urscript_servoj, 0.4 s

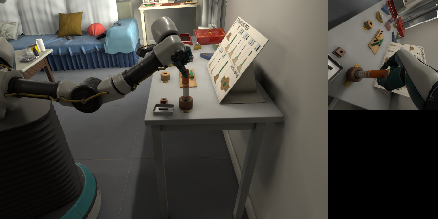R joints 89 30 48 -134 94 99, 729 -345 156, 36 -18 -92, 48 88 2, 9, tips 14 30 124, 16 63 126, 7 45 62, -10 43 56, -22 41 51. Torso joints 125. Base. Camera 330 -1005 506, 34 76 -56, 89 -45 -6
servoj([1.5535, 0.5249, 0.8398, -2.3349, 1.6322, 1.7306])
rq_move(231)
set_thumb([0.014, 0.030, 0.124])
set_index([0.016, 0.063, 0.126])
set_middle([0.007, 0.045, 0.062])
set_ring([-0.010, 0.043, 0.056])
set_little([-0.022, 0.041, 0.051])
set_torso([0.125])
set_base([0.000, 0.000, 0.0000])

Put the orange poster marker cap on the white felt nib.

servoj([1.5758, 0.5217, 0.8305, -2.3484, 1.6487, 1.7345])
rq_move(255)
set_thumb([0.020, 0.050, 0.118])
set_index([0.018, 0.043, 0.119])
set_ring([-0.011, 0.042, 0.056])
set_little([-0.021, 0.041, 0.051])
set_base([0.000, 0.000, -0.0003])
